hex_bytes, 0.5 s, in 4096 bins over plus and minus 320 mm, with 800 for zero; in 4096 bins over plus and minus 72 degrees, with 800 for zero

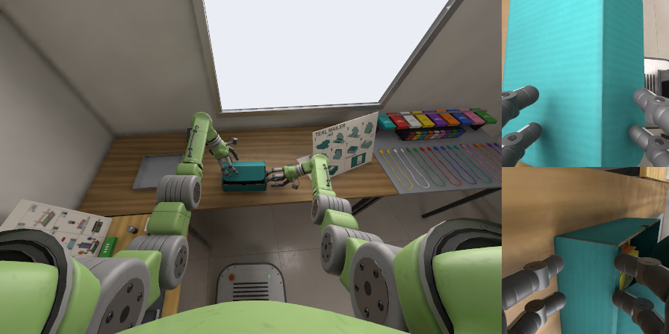R 105 771 455, -83 56 -2, -56 -83 -3, 42, tips 19 -25 146, 18 33 147, -18 32 147, -18 -26 146. L -88 665 474, 42 89 -18, 2 -21 -98, 80, tips 18 48 147, 18 -48 147, -18 -48 147, -18 49 147. Base. Camera 832, 0 82 58, 100 0 0

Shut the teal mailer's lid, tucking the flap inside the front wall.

7FB801805800800800C8F8008008008007D47FB8007D07F78008008007D07B786984480B8235C8800800800800800800800800800800800800800800800
